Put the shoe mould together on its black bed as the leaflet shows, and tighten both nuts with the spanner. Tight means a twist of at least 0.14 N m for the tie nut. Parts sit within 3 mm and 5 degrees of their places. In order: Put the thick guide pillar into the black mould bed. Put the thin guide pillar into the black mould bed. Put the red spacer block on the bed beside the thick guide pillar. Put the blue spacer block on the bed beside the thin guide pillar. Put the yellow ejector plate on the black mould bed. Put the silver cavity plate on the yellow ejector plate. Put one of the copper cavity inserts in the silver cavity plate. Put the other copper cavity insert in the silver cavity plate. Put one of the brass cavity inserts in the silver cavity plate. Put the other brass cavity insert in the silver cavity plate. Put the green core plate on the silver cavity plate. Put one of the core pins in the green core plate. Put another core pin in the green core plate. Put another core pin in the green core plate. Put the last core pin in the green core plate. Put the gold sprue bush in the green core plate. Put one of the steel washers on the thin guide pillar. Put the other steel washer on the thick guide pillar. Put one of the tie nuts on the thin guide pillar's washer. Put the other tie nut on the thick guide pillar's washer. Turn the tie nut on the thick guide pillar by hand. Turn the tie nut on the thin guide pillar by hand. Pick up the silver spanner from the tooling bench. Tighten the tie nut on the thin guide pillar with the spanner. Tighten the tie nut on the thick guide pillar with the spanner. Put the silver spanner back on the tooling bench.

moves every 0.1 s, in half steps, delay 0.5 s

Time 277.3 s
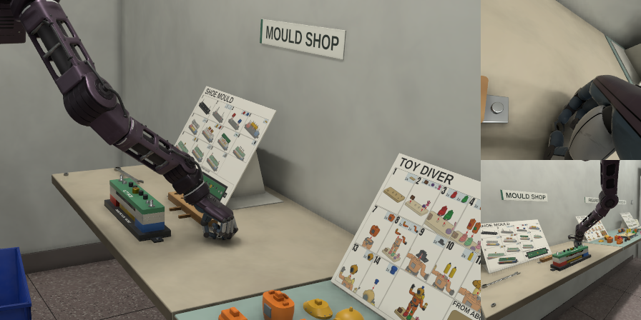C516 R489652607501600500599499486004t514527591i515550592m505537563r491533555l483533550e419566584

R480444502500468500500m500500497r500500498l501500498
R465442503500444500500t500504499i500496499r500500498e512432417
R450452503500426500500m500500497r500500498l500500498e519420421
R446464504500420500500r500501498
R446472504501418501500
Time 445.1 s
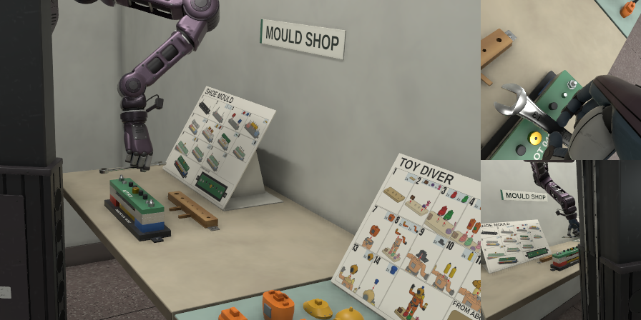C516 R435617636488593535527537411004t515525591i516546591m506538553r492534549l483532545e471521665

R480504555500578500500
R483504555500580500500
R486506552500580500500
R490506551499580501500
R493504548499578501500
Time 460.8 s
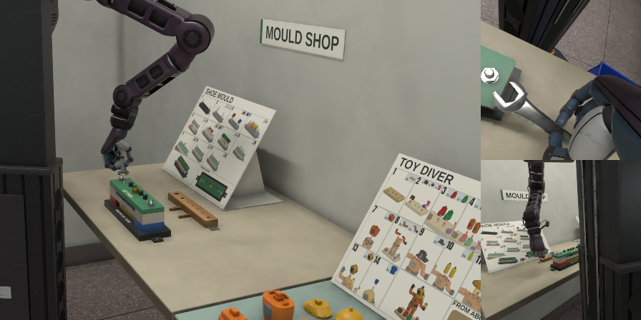C516 R419631680542591504410542485004t515525592i517545591m506538553r492536547l483533544e467536671

hold
R499500501
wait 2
R500502494503500500500
R500504489506500503500
R500506489
R500508494
R499508496
R496504496
R496500493
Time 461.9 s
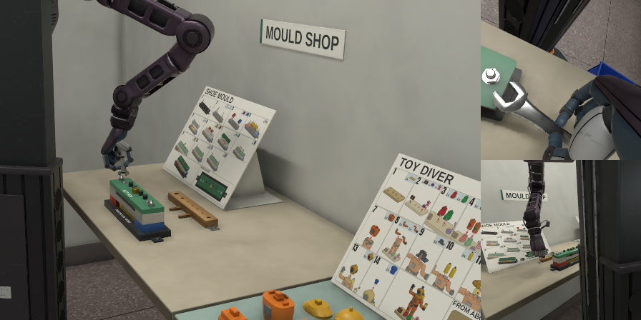C516 R419632678541591505410541485004t515525592i517545591m506538553r492536547l483533544e467536670

R496500493
R497500494
R497500494
R499498493
R499498490
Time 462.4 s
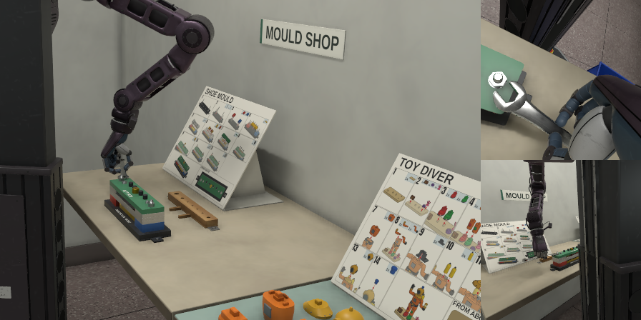C516 R419633677540591506410541486004t515525592i517545591m506538553r492536547l483533544e467537669

R499498487
R499498487
hold
hold
hold
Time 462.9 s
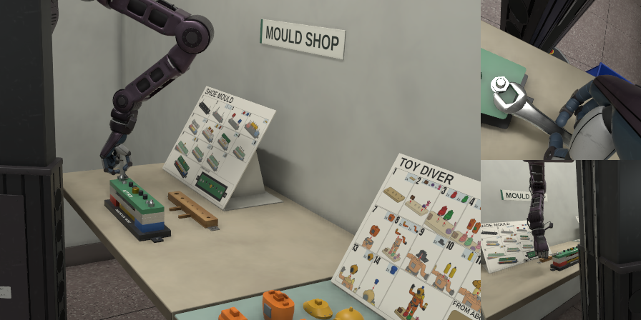C516 R419633676540591506410541486004t514525592i516545591m506538553r492536547l483533544e467537669

R499498501
R500498508
R500498514
R498498516
R498498516499500501500
R498496516
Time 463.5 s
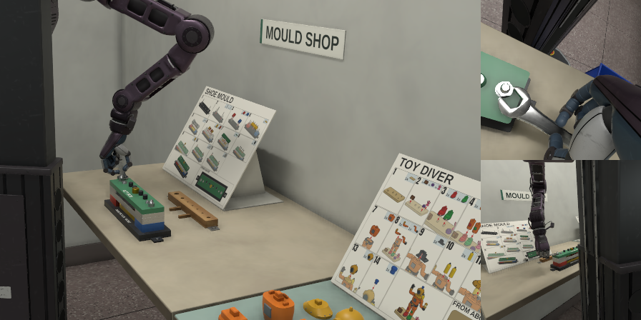C516 R419633674540591506410541486004t514525592i516545591m506538553r492536547l483533544e467536669

R498490510
R498488504
R499490501
R499496501
hold
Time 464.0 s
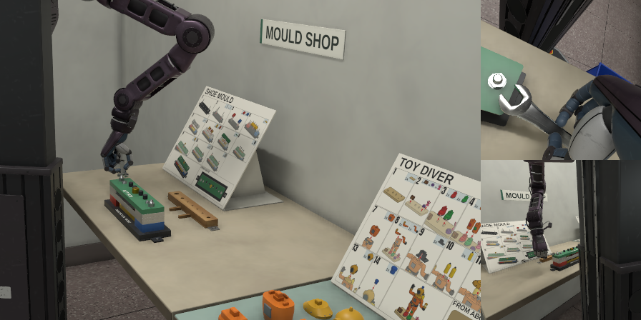C516 R419633678540592505409540485004t515525592i516545591m506538553r492536547l483533544e467536670

hold
R500502494506500500500
R499504487510500502500
R499508487507498502500
R497510494
R499508496
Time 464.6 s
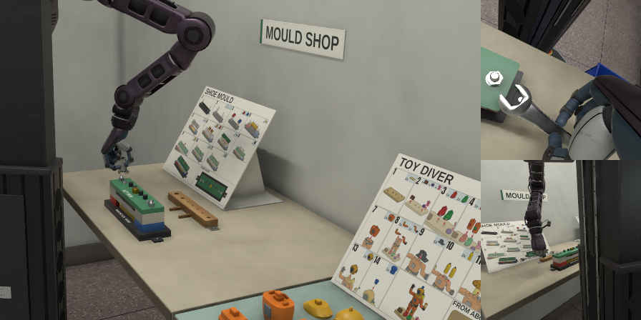C516 R419631678540592505409540485004t515525592i516545591m506538553r492536547l483533544e468535671

R499502496
R497500494
R497500494
R497500494
R497500494
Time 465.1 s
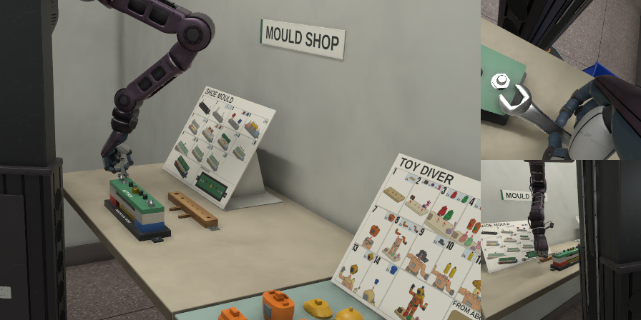C516 R419633676539592510409540486004t515525592i516545591m506538553r492536547l483533544e468536669

R497500491
R497498491
R499498490
R499498493
R499498496
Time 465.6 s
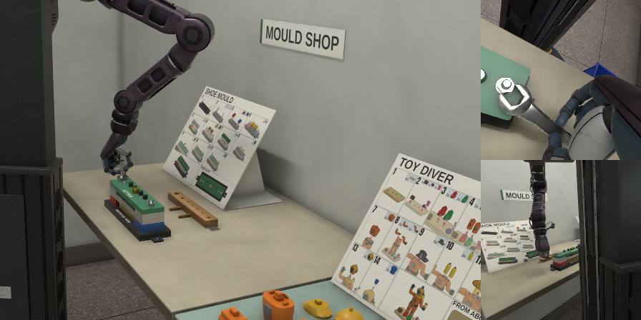C516 R419633675539592510409540486004t515525592i516545591m506538553r492536547l483533544e467536668

R497498497
hold
hold
R499502501
R499504501500502500500
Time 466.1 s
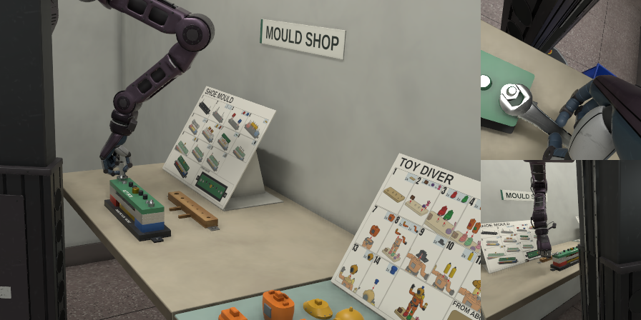C516 R419633673539592510409540486004t515525592i516545591m506538553r492536547l483533544e468535667

R506502503500514500500
R513500505500526500500
R515500505500534500500
R516500502500534500500
R516498502500534500500
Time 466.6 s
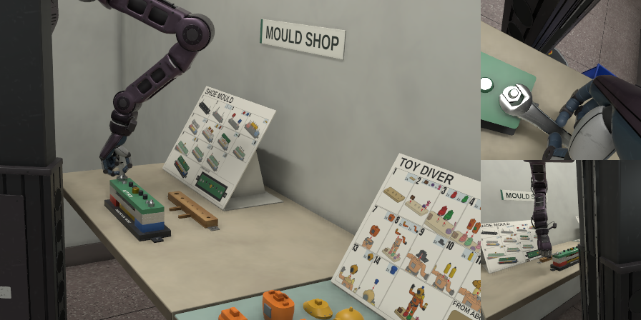C516 R419634672539592510409540487004t515525592i516545591m506538553r492536547l483533544e467536667

R516498502500534500500
R517500501500534500500
R516500499500532500500
R517500498500532500500
R514500498500532500500
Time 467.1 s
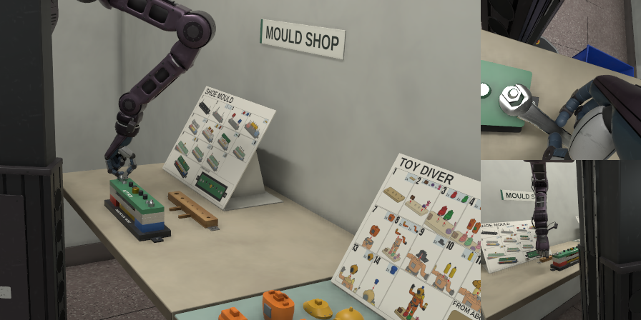C516 R423634673540592499409539512004t515525592i516545591m506538553r492536547l483533544e468533665

R509500497500522500500
hold
hold
hold
R506498497499514499500
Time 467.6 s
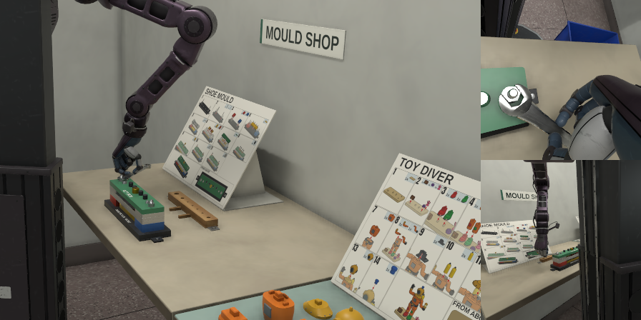C516 R428634672537592487416539538004t515525592i516545591m506538553r492536547l483533544e469530663

R514498495499530499500
R517500492500538500500
R516500491500538500500
R516500491500538500500
R514500489500536500500
